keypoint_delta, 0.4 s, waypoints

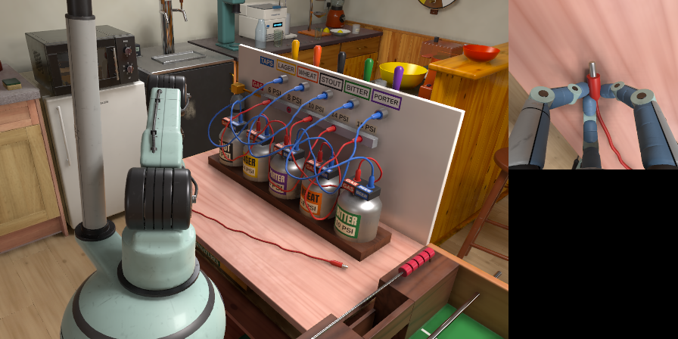R -275 831 1383, -2 97 23, 94 10 -31, 11, tips 0 -14 144, 11 11 144, -11 0 141. Base. Camera 844, 1 47 88, 100 -3 0

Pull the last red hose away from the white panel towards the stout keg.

R468507537504496513483496520t500509495i488489492m512498495 B500500500
